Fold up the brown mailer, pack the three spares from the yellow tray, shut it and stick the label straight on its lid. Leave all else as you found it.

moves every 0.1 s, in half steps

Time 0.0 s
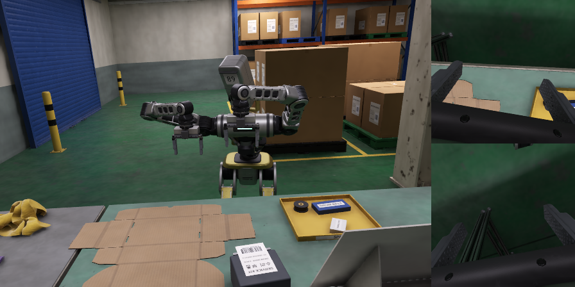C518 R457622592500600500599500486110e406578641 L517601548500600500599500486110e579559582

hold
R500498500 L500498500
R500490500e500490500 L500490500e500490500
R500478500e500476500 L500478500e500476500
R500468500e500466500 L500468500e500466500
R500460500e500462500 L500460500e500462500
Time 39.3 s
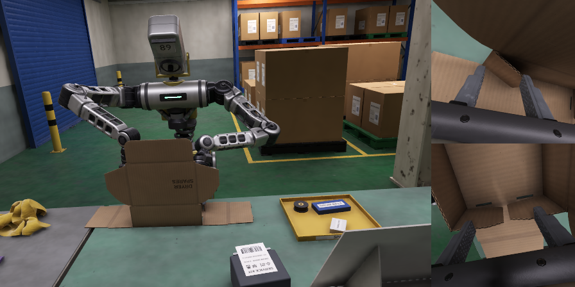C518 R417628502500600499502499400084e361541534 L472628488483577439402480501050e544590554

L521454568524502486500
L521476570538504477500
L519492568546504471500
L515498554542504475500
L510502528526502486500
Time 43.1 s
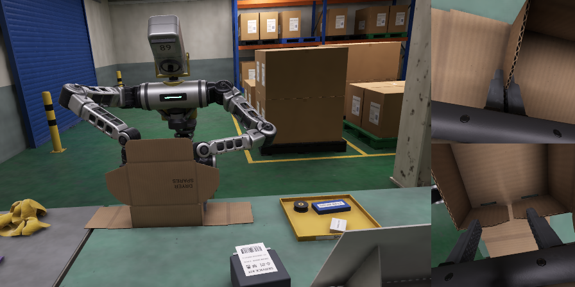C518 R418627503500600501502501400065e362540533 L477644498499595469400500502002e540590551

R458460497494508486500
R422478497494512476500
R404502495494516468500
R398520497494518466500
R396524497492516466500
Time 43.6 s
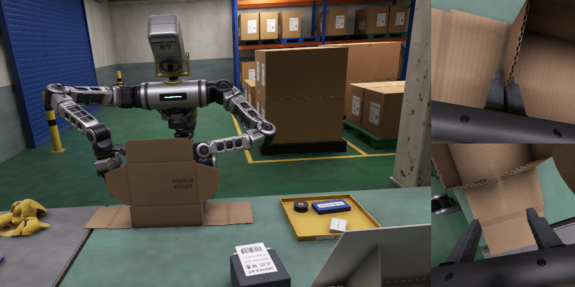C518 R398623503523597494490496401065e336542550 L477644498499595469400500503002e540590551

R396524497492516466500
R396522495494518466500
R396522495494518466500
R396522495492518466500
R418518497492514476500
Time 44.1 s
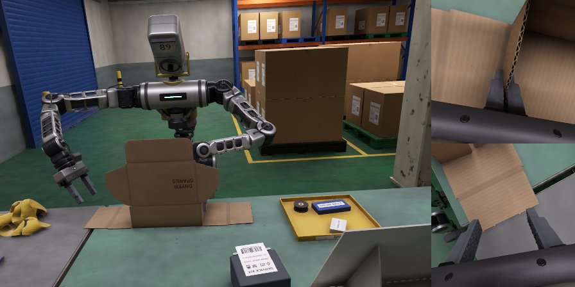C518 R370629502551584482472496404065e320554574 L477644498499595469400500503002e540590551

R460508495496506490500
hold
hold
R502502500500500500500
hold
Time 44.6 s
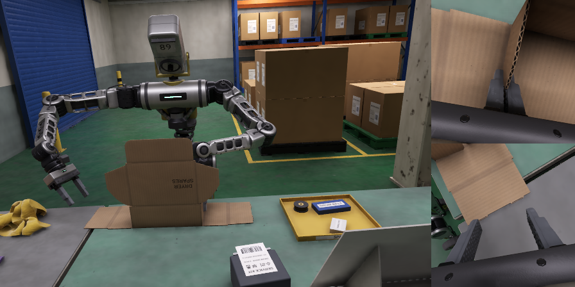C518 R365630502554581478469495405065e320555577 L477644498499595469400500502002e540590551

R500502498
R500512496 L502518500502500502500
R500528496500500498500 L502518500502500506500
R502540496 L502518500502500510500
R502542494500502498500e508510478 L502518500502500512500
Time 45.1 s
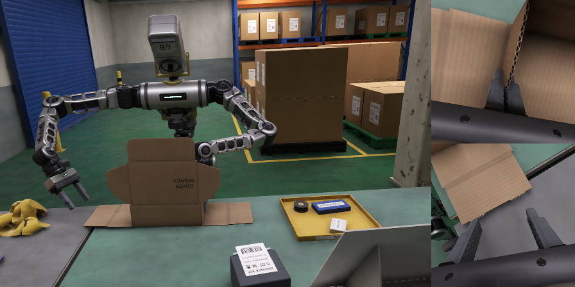C518 R365635501555581478469495405065e320557575 L477644498496595469400496503002e541590552

R506538494500502496500e508508478 L504518500502500512500
R508536492 L504518500502500512500
R514532492 L502518500502500510500
R518524490500502500500 L502518500
R524516490
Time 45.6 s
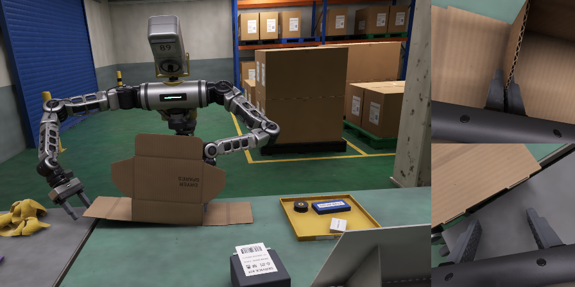C518 R368644500556580477467496406065e323559570 L477644498488594469401488503002e544590554

R528510490
R526496492500502500500
R518472496500506500500 L502518500502500500500
R518454498502510500500 L502518502502500498500
R530450500504516500500 L500518502502500496500
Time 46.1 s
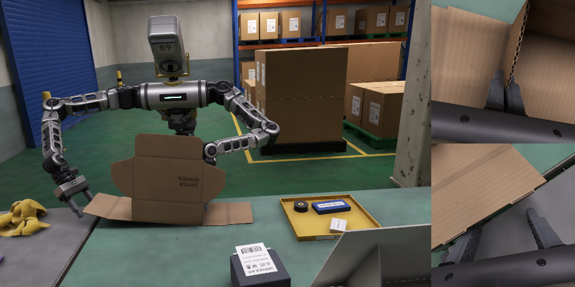C518 R374639499555580475463496407065e323557569 L477644498488594469401488503002e544590554

R546456501508522498500 L500518500500500494500
R558468501514528496500 L500518500500500494500
R560476503522536494500e506486484 L500518500500500492500
R554478505528544492500e508490484 L500518500500500490500
R552478505534550486500e510496480 L500518502502500490500
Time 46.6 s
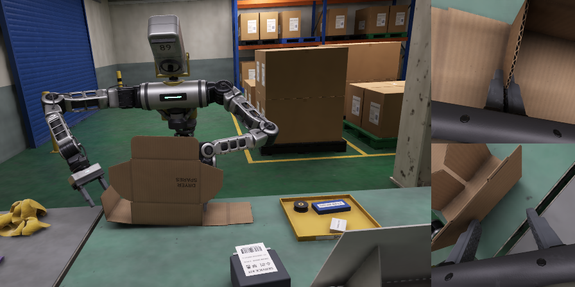C518 R387630500550582472438511422065e324552567 L477643497493594468400494503003e542590553

R560476505538552483500e514494474 L500518502502498488500
R572480507540554481500e521488464
R584484505540556477500 L502520502502500494500
R588492503534554474500 L502520502504500496500
R584498499528550478500e535500454
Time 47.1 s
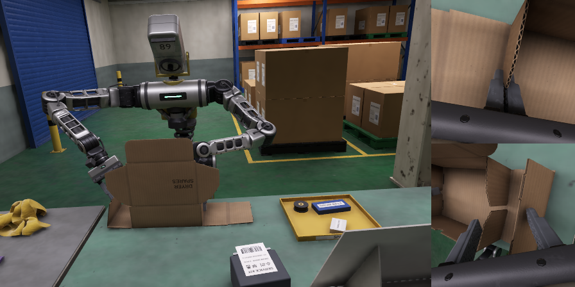C518 R407625501553581475416545470065e330549557 L477643497499595468400500502002e540590551

R576506497520544488500e537510455
R566516495512538502500e541518453
R552520495506530516500
R532520492503518536500
R514518492501508554500
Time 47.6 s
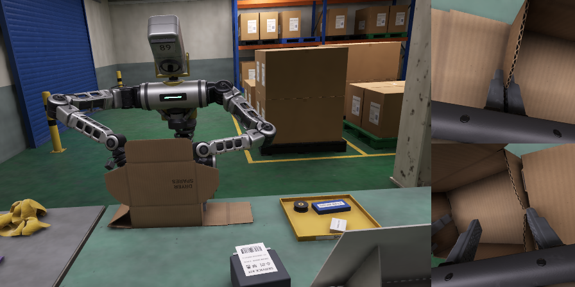C518 R423629501536588469408538501065e343550543 L476643497499595468400500502002e540590551

R502520494501502558500
R492526494501500552500
R480534496501500536500e554494473
R472544498502500518500e518508490
R466554500e492522502
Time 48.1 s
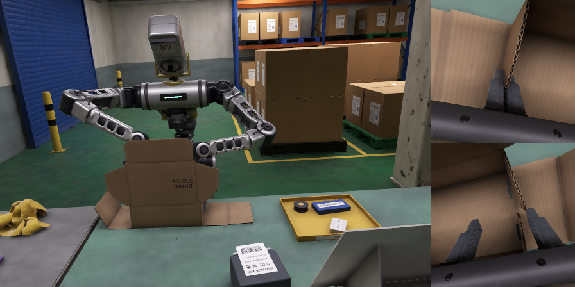C518 R421632500499594467400499502065e360546533 L477643498499595468400500502002e539590550

R468566502e488534504
R478574502
R488584504
R500506494502500498500 L500506494
hold
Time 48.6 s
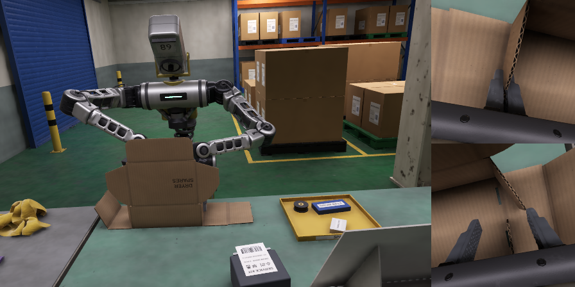C518 R417633500492592462400492503065e361546533 L477644498499595469400500502002e539590550

hold
hold
hold
R492498504498500494500
R484488504490498492500
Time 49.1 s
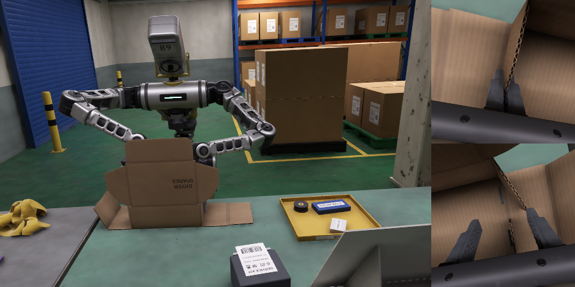C518 R418633499496592462400496502065e359547534 L476644497499595469400500502002e539590550

R478496490484498490500
R480512476484498492500e476508512
R490526474490500496500
R506526476496500498500
R530518486
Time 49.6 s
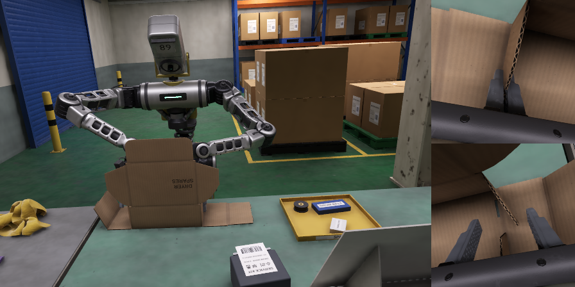C518 R415636494501588452400502501065e355549536 L476644497499595469400500502002e539590550

R552506493
R560502499
R558500499e552504479
R538500501
R510500500
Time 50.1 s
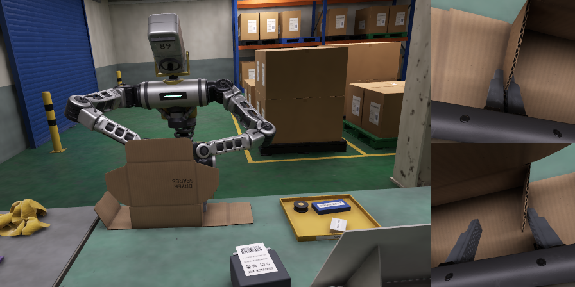C518 R428636493501588452400502501065e366551530 L477644497499595469400500502002e539589551

R472496502
R446486503
R452464509
R472450514
R488464508
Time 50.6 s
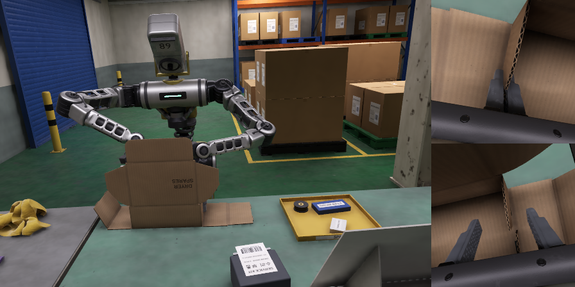C518 R419629495502588452400502501065e356547535 L477644497499595469400500502002e539589551

R496488502
L500506500
hold
R500500500502494502515
R500494506506466516500
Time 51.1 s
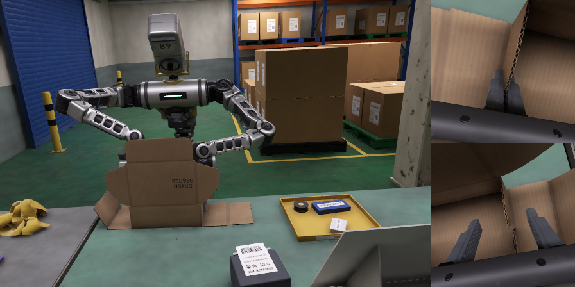C518 R418627495502588452400502499067e355545535 L476644497499595469400500502002e539589551

R498488512512434532500
R498486516513420536500e512454502
R496488516516418534500e510454504
R498494514522416528500e508466504
R498502510528418522500
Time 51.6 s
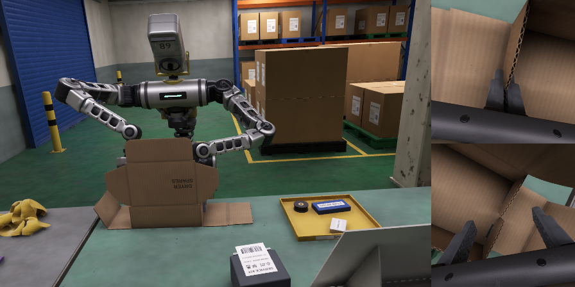C518 R418624499504594467428480433080e357535536 L476644497499595469400500502002e539589550

R498504506530420516500
R498506506530422512500e494528496
R496510506530424512500
R494516506530430512500
R498522504520450508500
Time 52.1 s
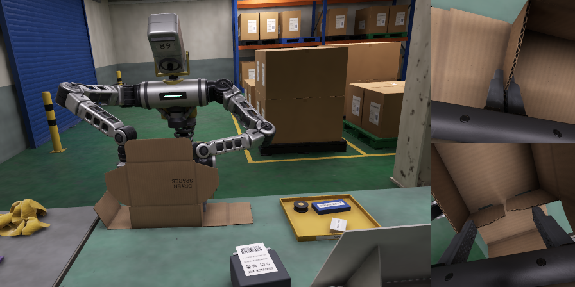C518 R417627501503600498492499400080e359540534 L476644497499595469400500502002e539589551

R500530502
R498524500
R498522500502500500500
hold
hold
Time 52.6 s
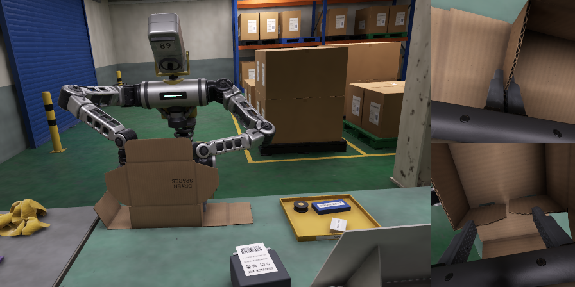C518 R417628501502600502501502400079e360542534 L476644497499595469400500502002e539589550

R498522500 L500506500502500500518
hold
hold
hold
L502498496
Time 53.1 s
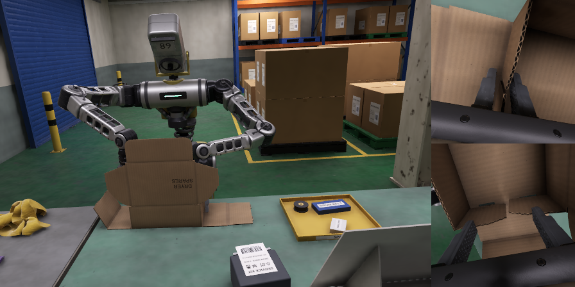C518 R417628501502600502501502400079e360542534 L476645497499595470400500502020e539589551

L502498494
L502500492
hold
hold
R498520498498500500506
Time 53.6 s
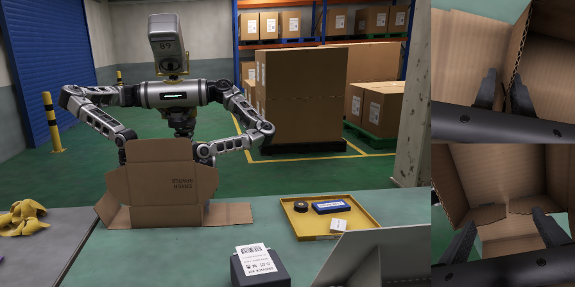C518 R417628501502600501501501400080e360542534 L477644497499595469400500502020e539589550

R498518496496500500500
R496520496
hold
R498520498500500500500
hold
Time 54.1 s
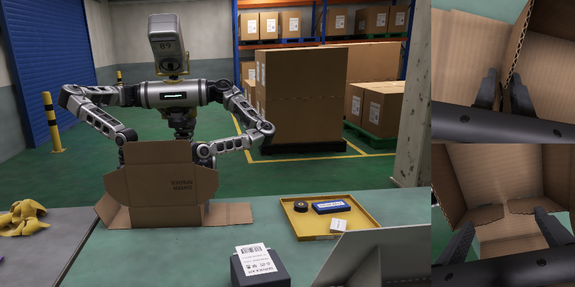C518 R417628500503600499501499400085e360541534 L477644496499595469400500502020e539589550

hold
hold
R496520500502500502480 L500502498500500500480
hold
hold
R498516500
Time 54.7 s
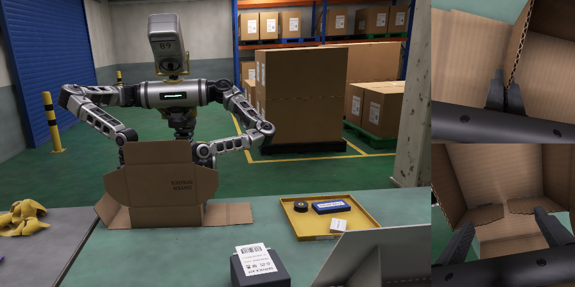C518 R417628500502600499502499400085e360541534 L477644496499595469400500502002e539589550

R504494500 L500510498
R506470498500502498500 L500516498
R476454496496508486500
R432460497496514476500 L502518500
R404482495495518464500
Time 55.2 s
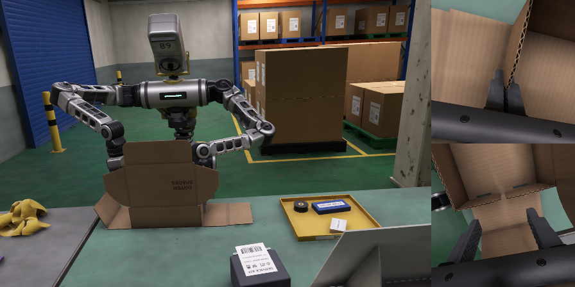C518 R408620500515599496494497400065e349539540 L477644496499595469400500502002e539589550

R398502495493522458500
R394512497493524458500
R394514494493522458500
R398522495493522456500
R410538495493522458500
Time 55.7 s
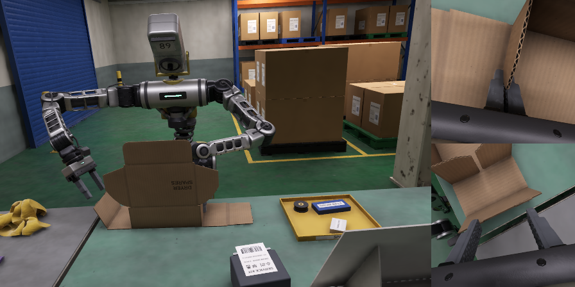C518 R380624500551584482471497404065e323551568 L476644496499595469400500502002e539589550

R444572495494518470500
R480594498496510482500e504536496
R500568498498504490500e508522486
R502524498
hold
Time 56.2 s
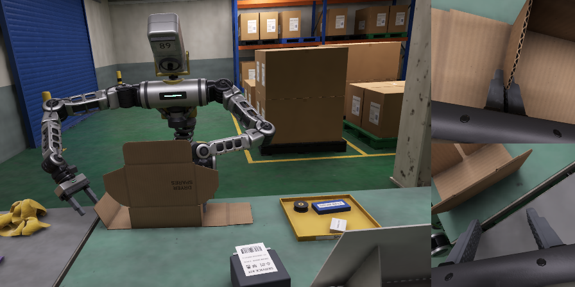C518 R375638499560576476464499407065e323559570 L476644496499595469400500502002e539589550

R500500500500500502500
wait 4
R502500498
hold
R502500498
hold
hold
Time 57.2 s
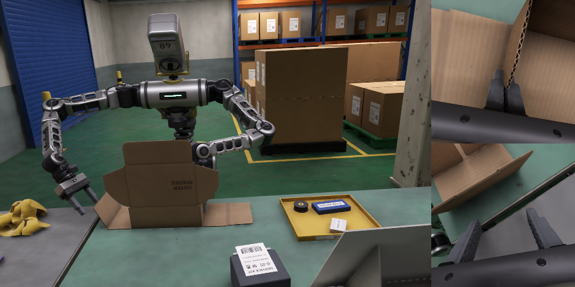C518 R375638499560577476464499407065e322558570 L476644496499595469400500502002e539589550

R516516496498500500500 L502518500500500504500
R532528492498500502500 L502516500500500508500
R540530493498502502500 L504516500502500510500
R540526493498502502500 L504516500502500512500
R540518495498500502500 L504518500502500512500
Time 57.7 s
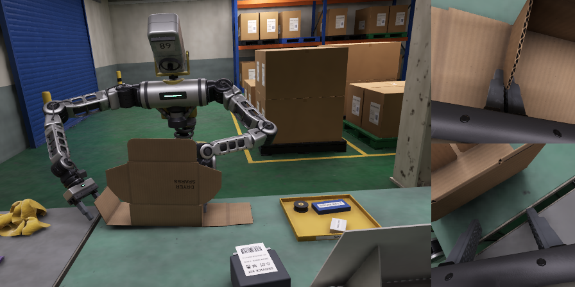C518 R383644498559577474464497407065e325561566 L477644496493595469400493502002e541589552

R540510495 L502518500502500510500
R540504495 L502518500500500506500
R540504495
R538504497
R532500496500502500500
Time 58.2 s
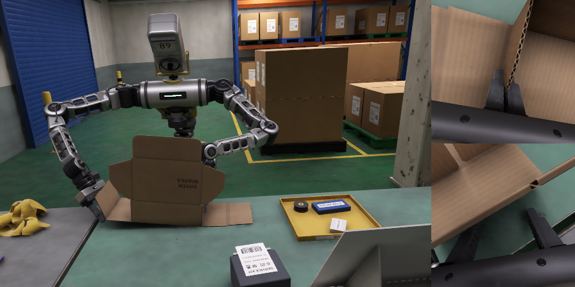C518 R394645497558577474464496407065e329561560 L477644496488595470401488502002e543589554

R512492500504510500500 L500518500500500498500
R494480502510520498500 L500518500500500494500
R492470504518532496500 L500518500500500492500
R502462504524540494500e496462502 L500518500500500490500
R516464504530544492500e500476500 L500518500500500488500
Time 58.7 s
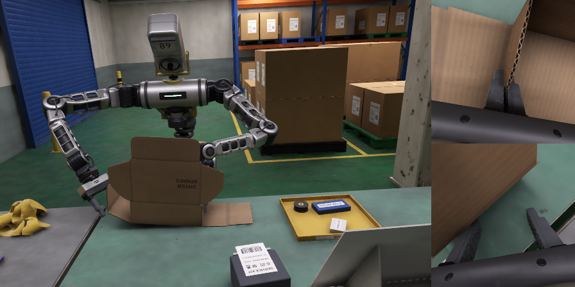C518 R395639498554579471444507417065e328553559 L477644496491595469400492502002e542589553

R524474506536548489500e500490498 L500518500500500486500
R532484506540548485500e504498490 L500518500500500490500
R536486507542548483500e510498484 L500518500500500492500
R534490504540546477500e510502486 L500518500500500492500
R528492504536548473500
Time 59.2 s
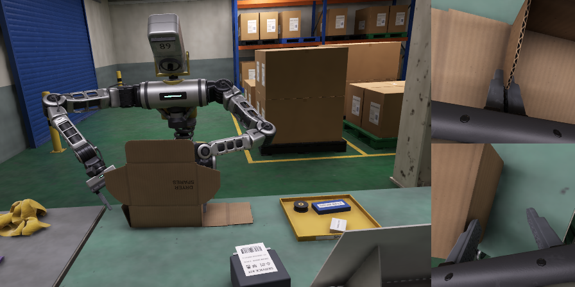C518 R403634500554581476420541457065e330552557 L476644496498595469400498502002e539589551

R522484506530554470500
R520474508524558472500
R524470506518548478500
R540476499510526490500e516476480
R552488491504508504500e526494466
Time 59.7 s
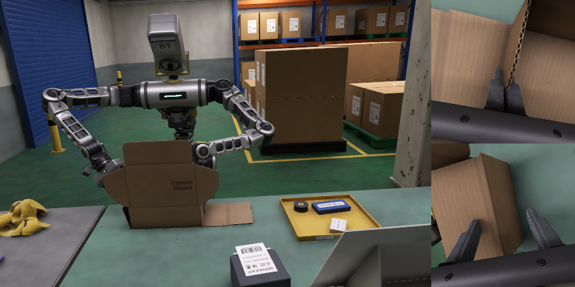C518 R410628502558574467422562501065e331546556 L476644496499595469400500502002e538589550

R554500489504500514500e539502455
R548504489502500520500e539506457
R542504491500502524500e541508459
R530504494500502520500
R516502494
